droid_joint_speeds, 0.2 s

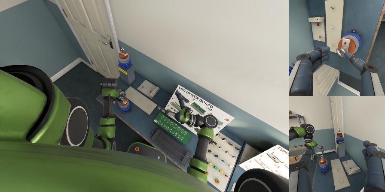R joints 4 -16 110 91 -102 4, 418 -12 398, 53 85 0, 85 -53 0, 126, tips 0 -75 146, 12 74 147, -12 74 147. L joints 21 -9 112 -9 -111 -46, 421 322 214, 44 -17 -88, -82 33 -47, 36, tips 0 27 145, 12 -26 147, -12 -26 147. Torso joints 839. Camera 93 22 1025, 43 15 -89, 33 -94 0

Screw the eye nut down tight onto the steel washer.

[0.00, 0.00, 0.00, 0.00, 0.00, 0.00, 0.00, 0.000, 0.000, 0.000, 0.000, 0.000, 0.000, 0.000, 0.000, 0.000, -0.25, -0.18, 0.15, 0.38, 0.04, 2.07, 0.71, 0.000, 0.000, 0.000, 0.000, 0.000, 0.000, 0.000, 0.000, 0.000, 0.000]
